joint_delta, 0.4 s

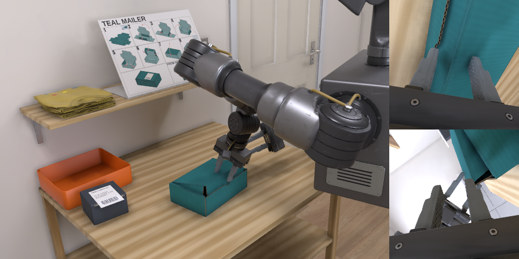R joints 45 64 -82 122 5 1 -16, 471 -163 137, 48 85 -20, -37 -1 -93, 30. L joints 107 -7 -121 110 -62 -15 112, 482 4 105, 37 -1 -93, 93 -6 37, 42. Torso joints 730. Camera -114 964 714, 55 -75 -37, -82 -57 -6

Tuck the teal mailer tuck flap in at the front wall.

R501500500501499500501500 L464533508359542733343490 T499
